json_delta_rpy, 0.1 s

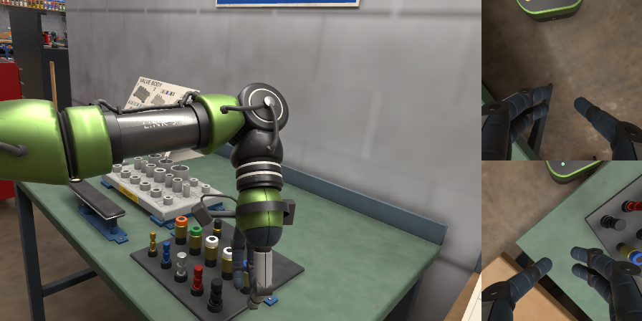R 477 -285 120, 0 1 -100, 30 96 1, 23, tips 0 -20 145, 12 19 146, -12 19 146. L -9 538 85, 0 1 -100, -97 24 0, 30, tips 0 24 146, 12 -23 147, -12 -23 147. Base. Camera 245 -616 440, 49 81 -32, 87 -49 9

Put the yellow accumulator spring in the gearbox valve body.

{"right": {"position": {"x": -0.1, "y": 0.4, "z": 0.2}}, "left": {"position": {"x": -0.1, "y": 0.4, "z": -0.2}, "grip": 0.24}, "base": {"forward": 4.4, "left": 24.7, "turn_left": -1.4}}
